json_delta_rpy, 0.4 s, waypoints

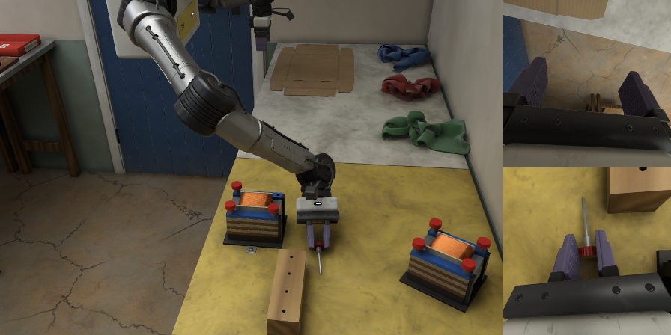R 490 -555 24, 8 -76 -64, -99 -10 0, 23. L 263 364 179, 0 0 -100, 0 -100 0, 94. Base. Camera 488 -1437 793, -13 83 -54, 99 13 -4

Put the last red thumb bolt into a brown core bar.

{"right": {"position": {"x": -11.9, "y": 17.3, "z": 59.2}, "rotation": {"roll": 17.9, "pitch": 4.2, "yaw": 18.5}, "grip": 0.00}}
